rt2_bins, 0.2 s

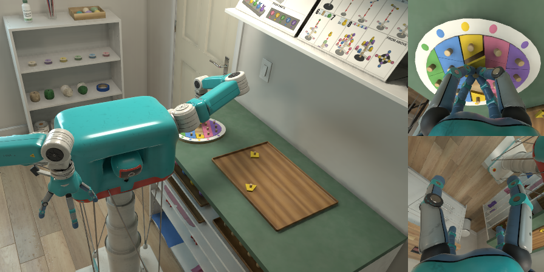R 341 -245 323, 0 0 -100, 0 100 0, 126, tips 0 -73 123, 72 0 123, 0 72 123, -72 0 123. L -305 547 60, -1 0 -100, -31 95 0, 6, tips 0 10 122, 10 0 123, 0 -10 123, -9 0 123. Base. Camera 1119 -318 1094, -69 44 -57, 48 87 9

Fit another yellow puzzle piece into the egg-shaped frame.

0 128 128 128 128 128 128 0 128 128 128 128 128 128 128 128 128 128 128 128 127 128 126 129 129 128 255 128 128 128 128 128 128 128 128 128 128 128 128 128 128 128
